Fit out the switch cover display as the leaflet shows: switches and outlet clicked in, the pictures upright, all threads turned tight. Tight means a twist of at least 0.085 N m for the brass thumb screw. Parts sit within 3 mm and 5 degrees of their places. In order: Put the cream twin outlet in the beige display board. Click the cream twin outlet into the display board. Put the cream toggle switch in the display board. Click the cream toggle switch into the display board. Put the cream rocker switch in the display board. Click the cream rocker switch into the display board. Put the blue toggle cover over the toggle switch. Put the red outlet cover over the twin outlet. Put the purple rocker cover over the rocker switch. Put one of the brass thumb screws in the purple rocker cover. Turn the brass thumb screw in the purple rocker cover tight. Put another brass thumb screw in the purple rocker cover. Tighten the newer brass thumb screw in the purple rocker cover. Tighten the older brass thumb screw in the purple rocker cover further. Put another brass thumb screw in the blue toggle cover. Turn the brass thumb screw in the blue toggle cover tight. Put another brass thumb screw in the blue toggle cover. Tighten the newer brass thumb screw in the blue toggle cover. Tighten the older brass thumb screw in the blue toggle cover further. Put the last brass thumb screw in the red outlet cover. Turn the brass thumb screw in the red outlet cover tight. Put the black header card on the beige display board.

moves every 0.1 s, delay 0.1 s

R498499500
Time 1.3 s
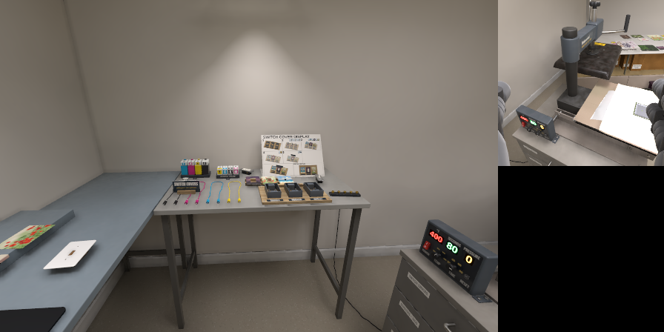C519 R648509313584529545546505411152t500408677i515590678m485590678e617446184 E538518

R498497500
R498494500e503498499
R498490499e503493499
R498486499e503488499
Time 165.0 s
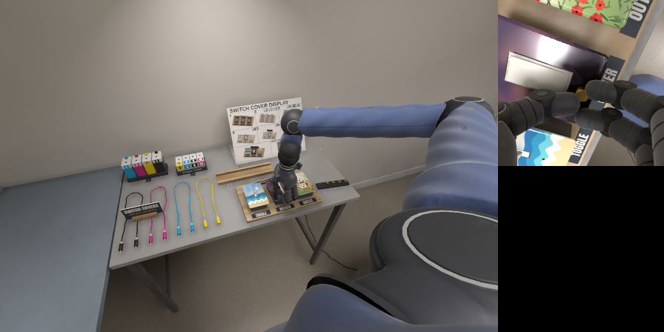C544 R534683391500600500546500411000t500487659i515513661m485505657e634574366 E468543

R500498501500547500500
R500499501500547500500e502499499
R500499501500548500500
R501498501500548500500
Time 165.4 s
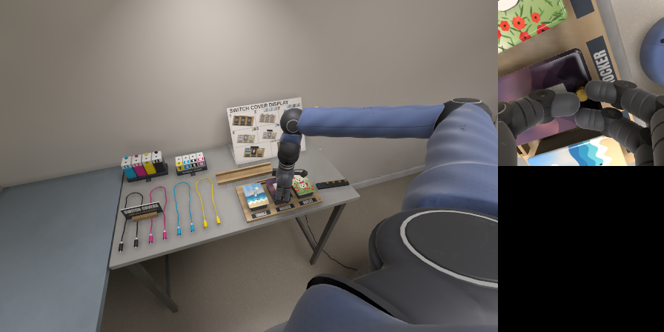C544 R534683392500600500486500401000t500487659i515513661m485505657e634574366 E468543

R502498501500548500500
R502499500500548500500
R502498500500548500500
R502498500500548500500e505497497
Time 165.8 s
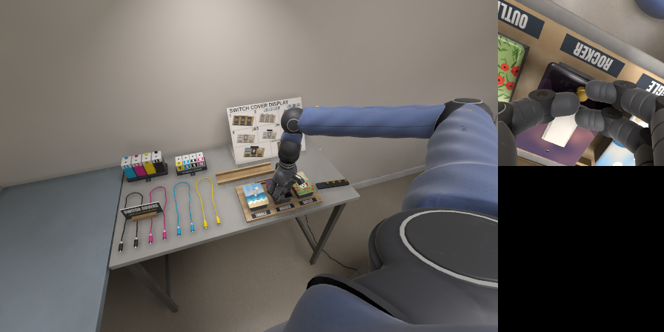C544 R534683394500600500418500442000t500487659i515513661m485505657e635575366 E468543

R502499499500548501500
R502498498500547500500i500491495
R503498498499547500500
R502499498499548500500
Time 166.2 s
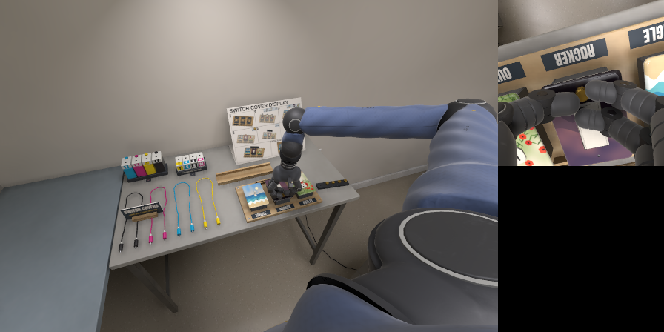C544 R536684394500600500400500501000t500487659i515513661m485505657e636575365 E468543

R502498497500548500500
R502498497500548500500e504497497
R501498496500548500500
R501498496500548500500
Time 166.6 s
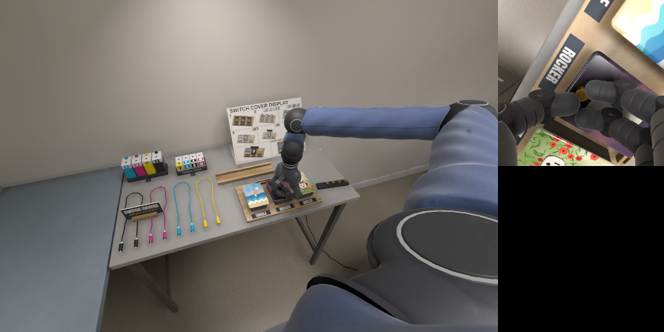C544 R537683394500600500425500567000t500487659i515513661m485505657e637575364 E468543

R501498496500544500500
R500498497500536500500
R500498497500525500500
R500498498500512500500
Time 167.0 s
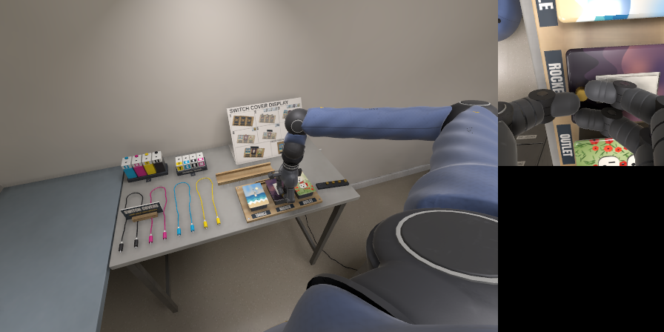C544 R538684392500600500489500599000t500487659i515513660m485505657e637575364 E468543

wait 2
Rt500504498i500494497
Rt500502499i500497499
Rt500499500i500501500m500501500
Rt500498500i500502500m500502500
Rt500497500i500503500m500504500
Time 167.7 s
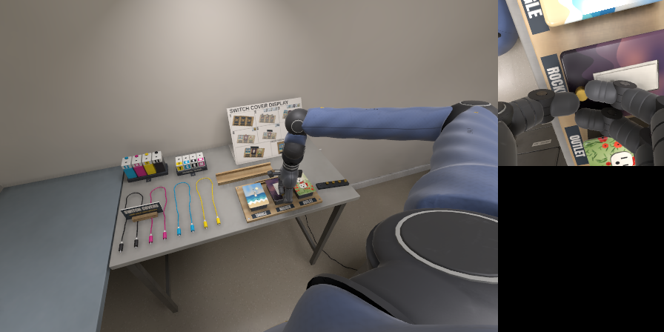C544 R538683392500600500499500600001t500486659i515514661m485505657e638575363 E468543

Rt500496499i500504499m500505500
Rt500495499i500506499m500509501
Ri500506500m500509502
Rt500499500i500502500m500507502
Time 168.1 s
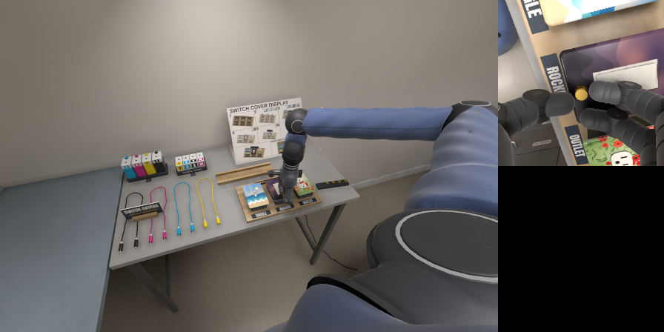C544 R538683392500600500499500600011t500481658i515518660m485512658e638575363 E468543

Ri500499500
R499497499i500497500m500502501
R499488499
R500479499500499500500t500497500i500502500m500504500
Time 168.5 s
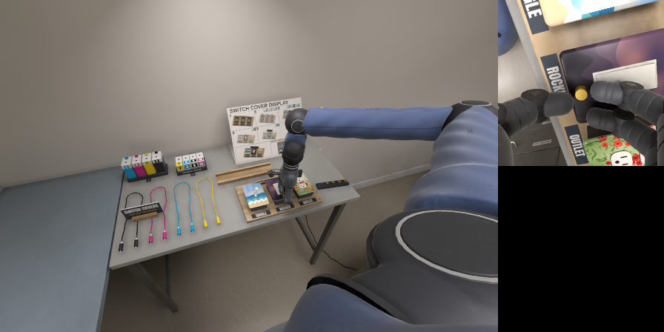C544 R538683392500600500499500600014t500481658i515518660m485517659e637575363 E468543

R503475499502494500500m500503500
R508478501504487499500
R512484504505478499500
R516490507507470498500
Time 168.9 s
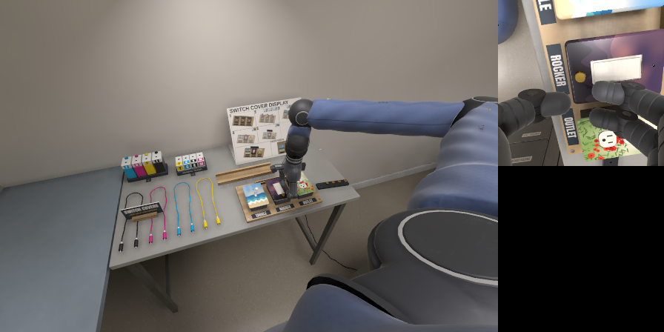C544 R540674393500600504485496599019t500478659i515520660m485520660e640572362 E468543

R520492508509465496500
R522492508509461494500
R523493509508460493500
R523494509507459492500
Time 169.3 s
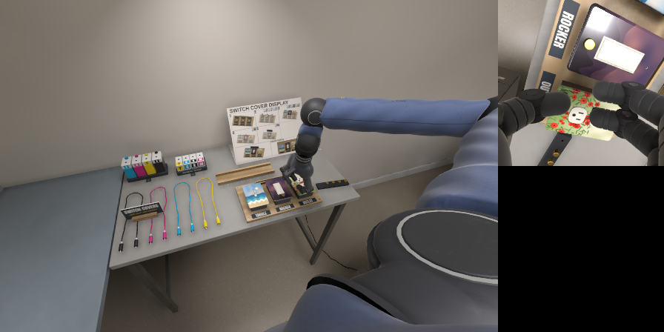C544 R549671398501599516436489576019t500478659i515520660m485520660e647567355 E468543

R523495509505459491500
R522496509504460490500
R522497510503461490500
R522498509501461489500
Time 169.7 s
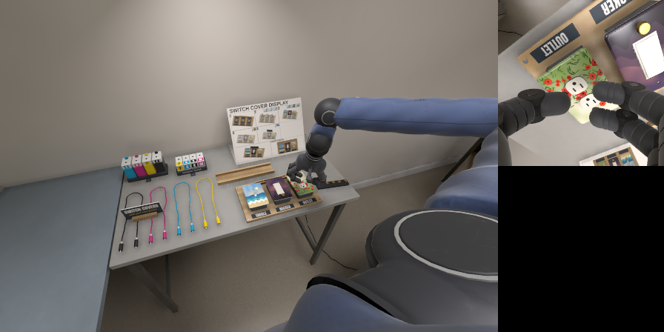C544 R559669403502597523403496525019t500478659i515520660m485520660e654562348 E468543

R522498510500461489500
R522499510499461489500
R523501510498461490500
R521503510497462490500
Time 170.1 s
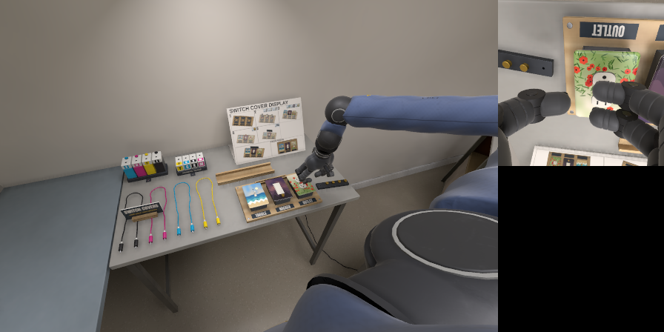C544 R569670407504597524406512467019t500478659i515520660m485520660e658558342 E468543

R521505510497462491500
R521507510495462492500
R522510510494462493500
R521513510492462495500
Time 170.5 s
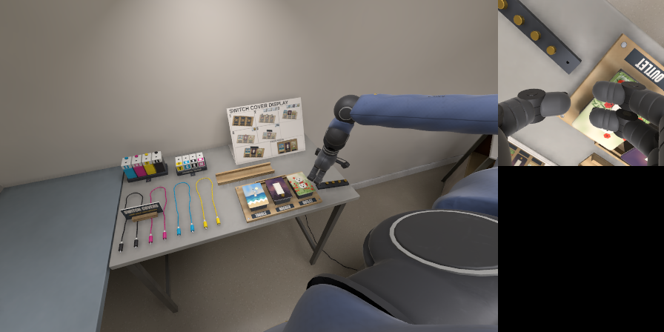C544 R578673412503598518441517421019t500478659i515520660m485520660e660556339 E468543

R520515510492463496500
R519515510492465498500
R517515508492469499500
R513512506494476499500
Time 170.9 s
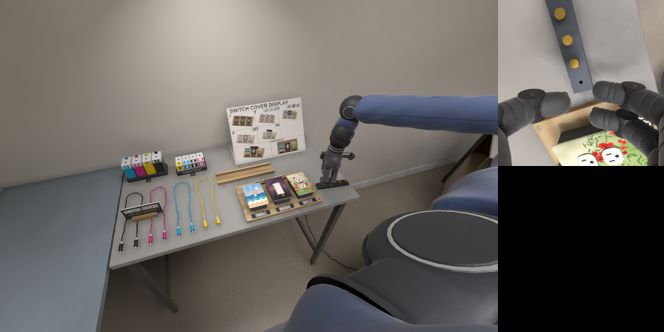C544 R587680417501600506491506401020t500478659i515520660m485520660e659557340 E468543

R510511504496482499500
R507513502498488500500
R503513500499492500500
R501507499
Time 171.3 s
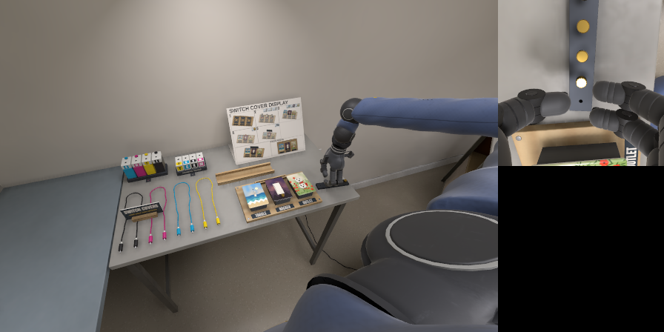C544 R591687419500600500516500401020t500478659i515520660m485520660e657560343 E468543

hold
R500498499
hold
R500500499
R499506498
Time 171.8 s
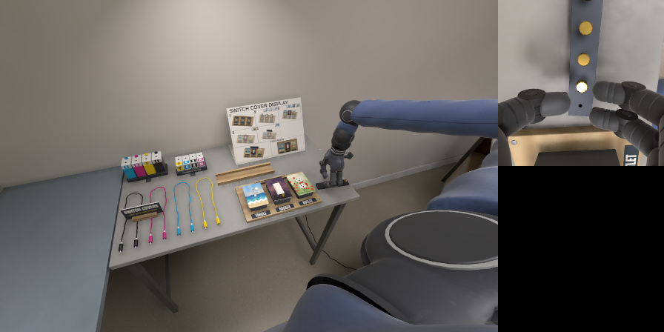C544 R591688419500600500518500402020t500478659i515520660m485520660e657561343 E468543

R499512498
R499513498
R499510498
hold
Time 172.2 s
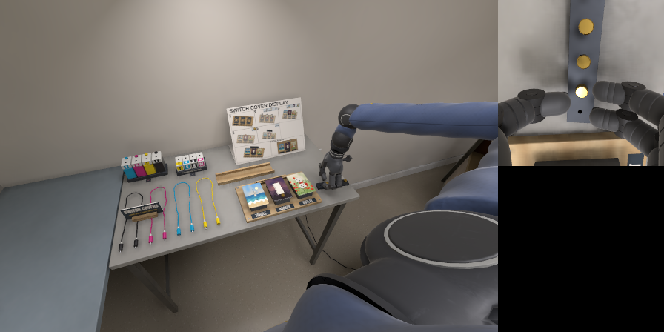C544 R591693419500600500518500402020t500478659i515520660m485520660e656562344 E468543

hold
R500498499
hold
hold
R499499499
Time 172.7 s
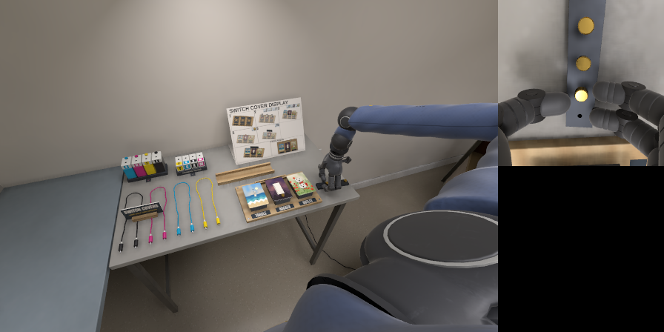C544 R591694419500600500518500402020t500478659i515520660m485520660e656563345 E468543

R499500498t500506500i500495500m500496500
R500500498
Rt500506500m500496500
Rt500504500i500495500m500496500
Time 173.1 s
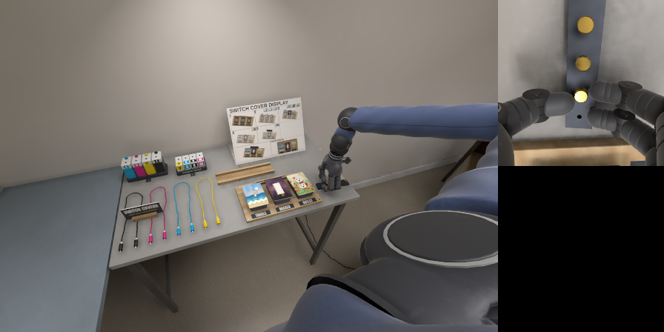C544 R591695419500600500518500402011t500483659i515517660m485517660e656563345 E468543

Rt500503500i500495500m500496500
Rt500499500i500499500m500496500
Rt500498500i500501500m500496501
Rm500496501
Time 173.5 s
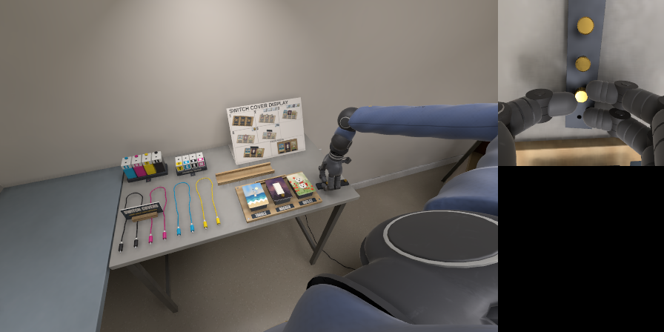C544 R591695419500600500518500402007t500484659i515514660m485513660e656563345 E468543

Rm500495500
Rt500501500i500499500m500500499
Rt500504499i500497499m500499499
Rt500505498i500496499m500499499
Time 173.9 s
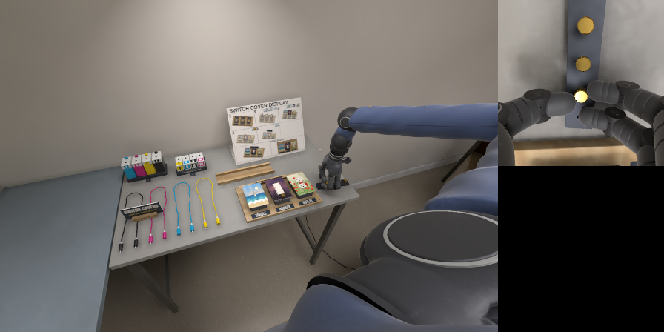C544 R591695419500600500518500402006t500483659i515515660m485509660e656563345 E468543

hold
Rm500498499
Ri500496499
Ri500496498
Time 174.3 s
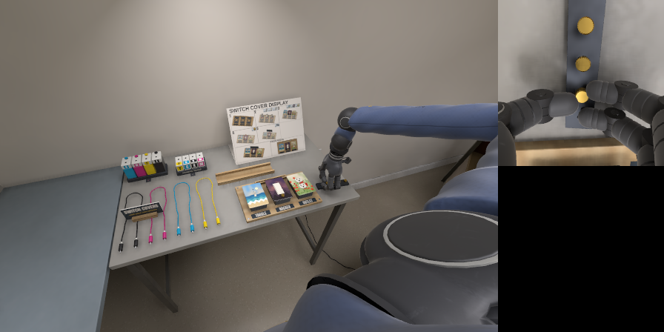C544 R591695419500600500518500402002t500486658i515514660m485508659e656563345 E468543

hold
R499496499t500503499m500499500
R499491499
R499485499
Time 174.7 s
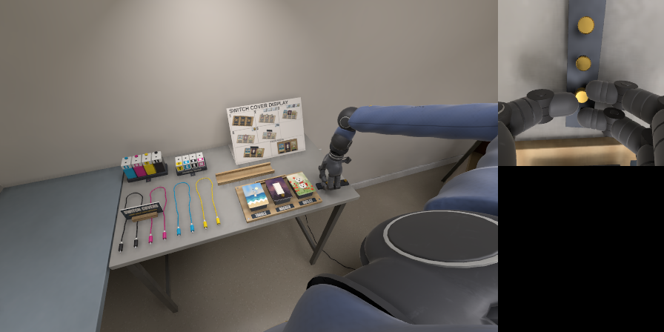C544 R591694419500600500518500402002t500486658i515514660m485507659e656563344 E468543

R498478498501498500500
R494474498502494500500
R489475497504488499500
R483478496506483498500
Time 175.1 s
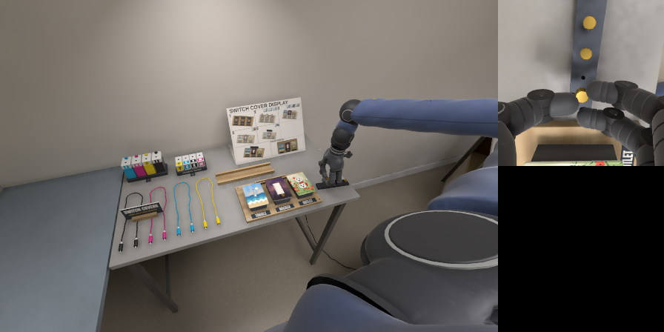C544 R589685419500600503524503403001t500486658i515514660m485507659e657560343 E468543

R476476496509476496500
R471473496511470494500
R468474495510467493500
R466478495508465492500
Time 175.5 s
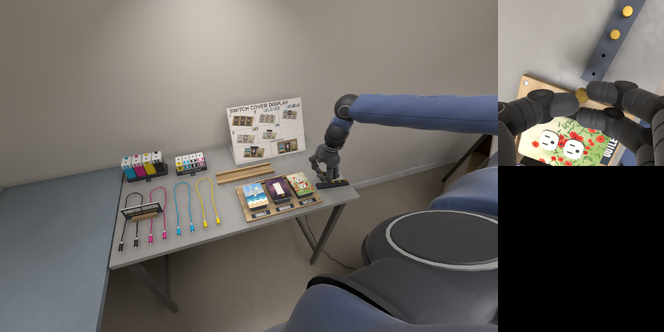C544 R580677418503599515554511417001t500486658i515514660m485507659e658558341 E468543

R464484495506463492500
R463489496503462492500
R463493496501461491500
R462496496500461491500
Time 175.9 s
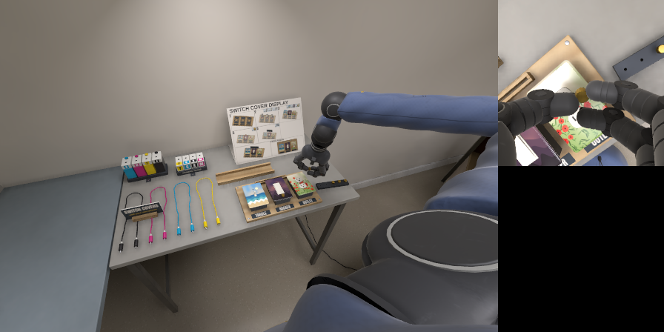C544 R563669417503597526594507466001t500486658i515514660m485507659e655561346 E468543

R462499496498461491500
R463500497495462492500e477516524
R463502497493462493500e473514526
R466502497492464494500e472515525
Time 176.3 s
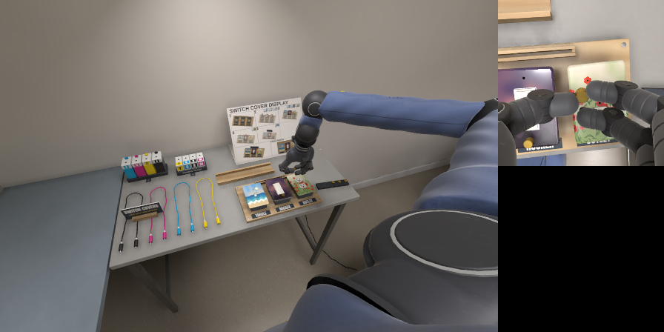C544 R547670416500598522597494523001t500486658i515514660m485507659e646570356 E468543

R473503497491471496500t500502499i500495498e476512521
R479502498492478497500e480503518
R482502498493481498500e480494518
R483502498493482499500e483494515
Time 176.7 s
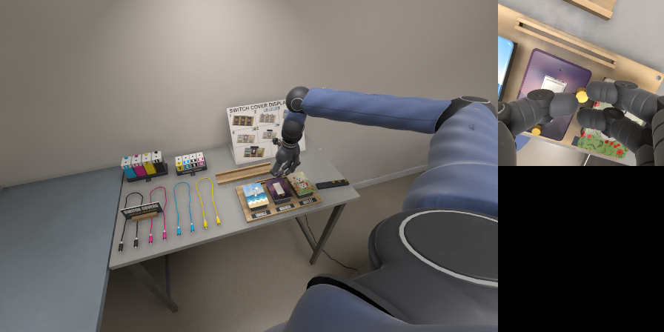C544 R536671415500600509579495561001t500486658i515514660m485507659e635573365 E468543

R485504499494484499500e484498513
R488509498496488499500e486498511
R492512498497492500500e490496508
R496507498e495497504
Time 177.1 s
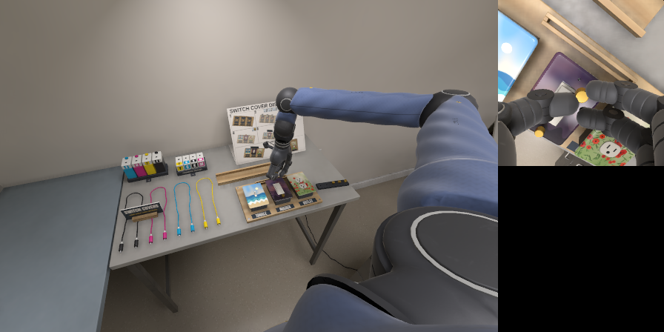C544 R531675414500600501564499577001t500486658i515514660m485507659e628572372 E468543

R499501498500499500500
hold
hold
R500503499
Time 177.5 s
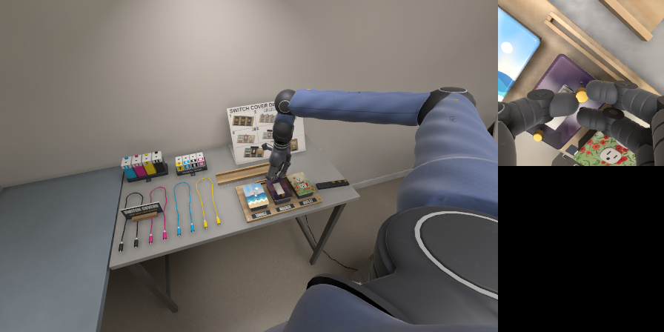C544 R530677414500600500562500578001t500486658i515514660m485507659e627570373 E468543

R500507499
R500508498
R500506498e500497501
R500504498e499494502
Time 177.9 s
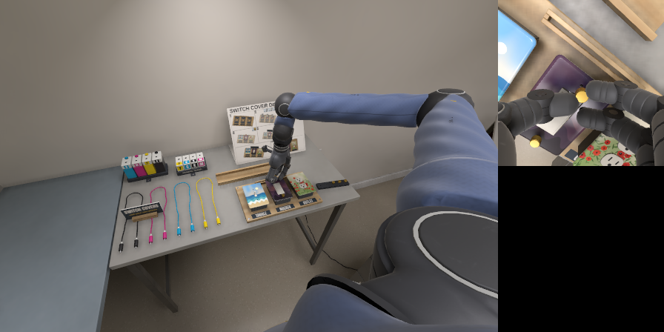C544 R530680414500600500562500578001t500486658i515514660m485507659e626571373 E468543

R499502499e500496501
R499502499e499497501
R500503499e499497501
R500501499
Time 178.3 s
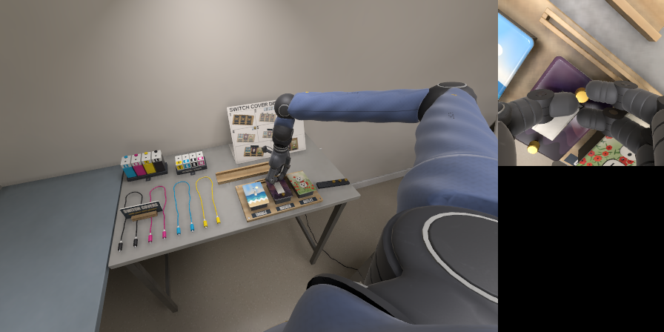C544 R530681414500600500562500578001t500486658i515514660m485507659e626568374 E468543

R499500499
hold
R500499498
R500499498
R500500498
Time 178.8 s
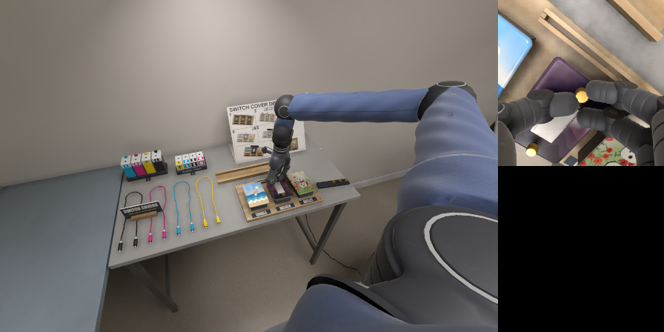C544 R530681414500600500562500578001t500486658i515514660m485507659e626567374 E468543

hold
hold
hold
R499499499t500503499i500493496m500499499
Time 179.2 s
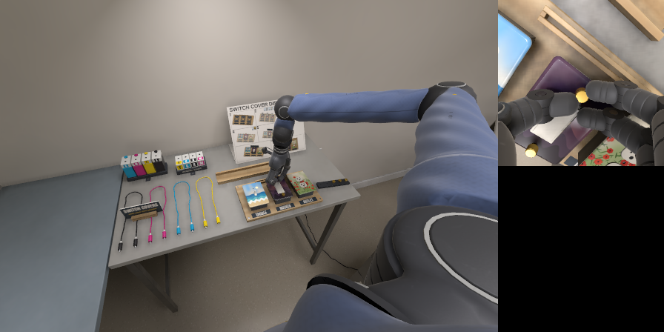C544 R530682414500600500562500578001t500486658i515514660m485507659e626567374 E468543

R499499499500502500500
R499499498500512500500t500504498
R498499498500523500500m500499500
R498499498500534500500
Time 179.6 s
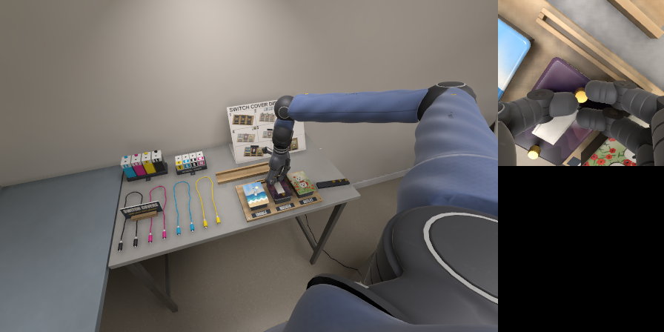C544 R530682414500600500568500573001t500486658i515513660m485506658e626568374 E468543

R497498498499543500500
R497498498499547500500e500501500
R497499499500547500500
R497498499500546500500
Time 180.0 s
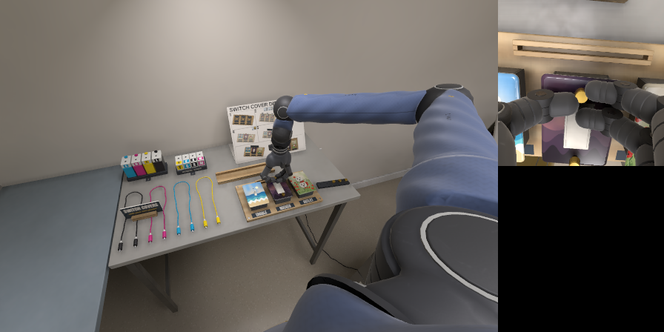C544 R529682413500600499595500531001t500486658i515513659m485505658e625569374 E468543

R497498499500547500500
R497498501500548500500
R498498501499549500500e497501502
R498498501499549500500
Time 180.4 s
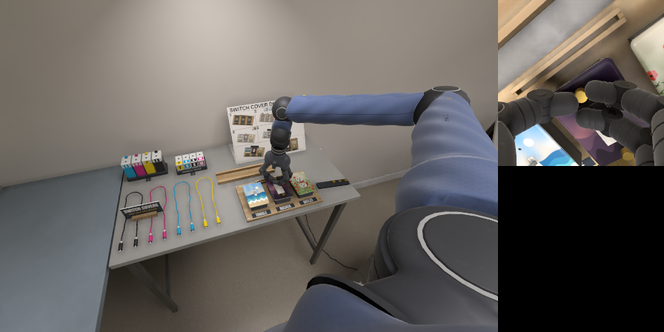C544 R528683413500600500589500454001t500486659i515513659m485505658e624571375 E468543

R499497502500549500500
R500498502500549500500
R500498502500549500500
R500498502499548500500e500501500
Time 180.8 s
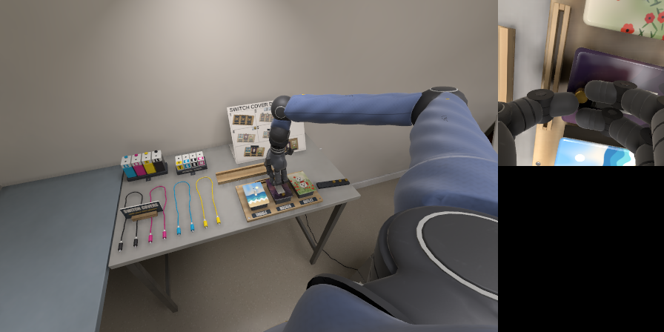C544 R527682414500600500535500406001t500486659i515513659m485505658e624571375 E468543

R501498502499548500500
R502498501500549500500
R502498501500549500500
R503498501500549500500e501502499
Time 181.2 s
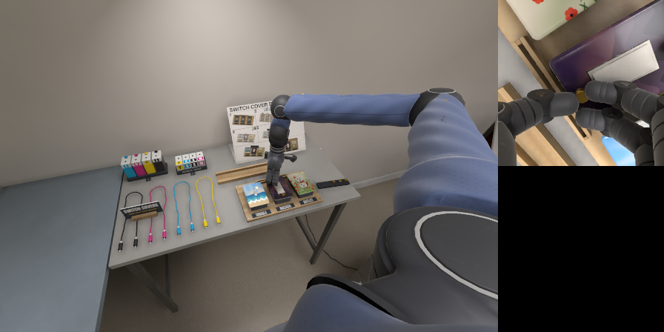C544 R527682416500600500464500407000t500486659i515513659m485505658e623572375 E468543

R503498500500549500500
R503498500500549500500
R503498499500548500500
R504498498500548500500e503500498
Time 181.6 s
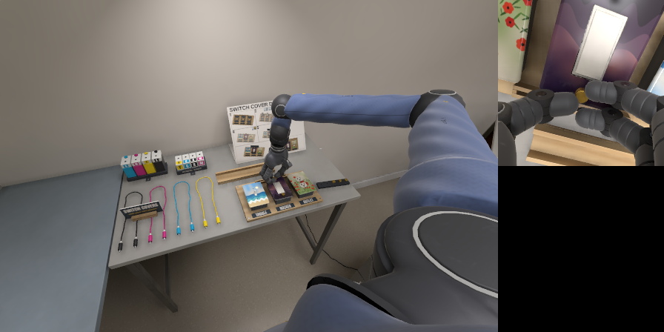C544 R528682417500600500411500455000t500486659i515513659m485505658e624573375 E468543

R503498498500549501500e503498498
R503497498500549501500
R503498497499548500500
R502498497499548500500
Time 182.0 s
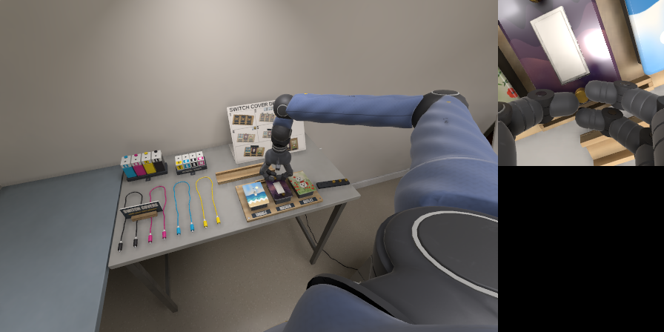C544 R529682417500600500403500526000t500486659i515513660m485505658e625573374 E468543

R502497496500548500500
R502498496500548500500
R501498496500548500500e503500498
R500497496500546500500e502498499
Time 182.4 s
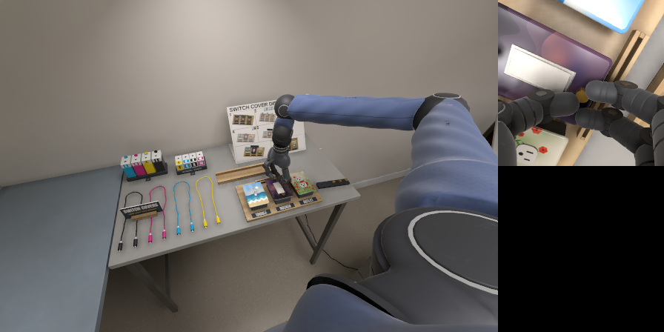C544 R530682416500600500445500583000t500487658i515513660m485505658e626575373 E468543

R500498496500539500500e501495500
R499498497500531501500e501494500
R499498498500519501500
hold
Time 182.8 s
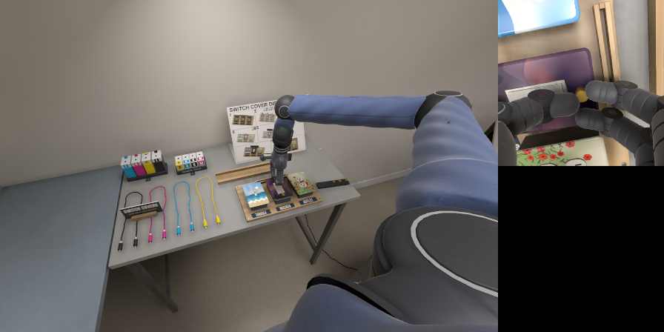C544 R531682415500600500500500600000t500487658i515513660m485505658e626573373 E468543

hold
R500497498500500500500t500503499i500495498
Rt500501500i500498499
R500497499500490500500t500499500i500501500m500501500
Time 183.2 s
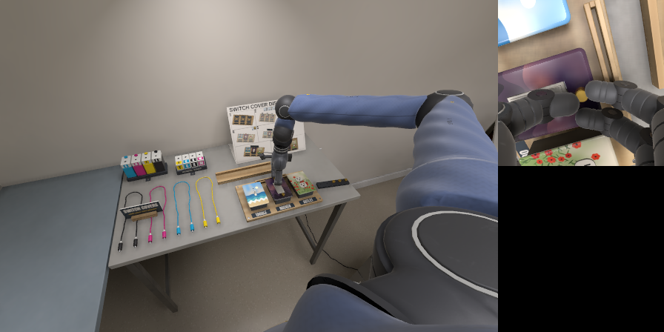C544 R531682415500600500507500600000t500487658i515513660m485505658e626572373 E468543

R500497500500477500500t500498499i500502499m500502500
R499498501501464500500t500497499i500503499m500504500
R499498502501456500500t500496499i500504499m500505500e498496502
R498498502501453500500i500503500
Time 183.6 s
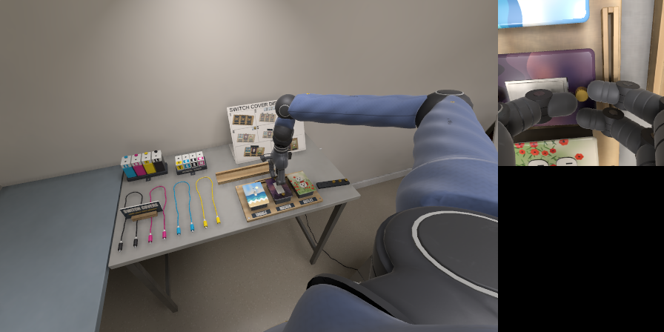C544 R531682415500600500476500597004t500484658i515516660m485507658e626572373 E468543

R497498502500453500500t500499500i500501500m500507501
R497499500500452500500i500499500
R497498500501452500500t500500501m500505502
R497498500501452500500m500503501e497499502
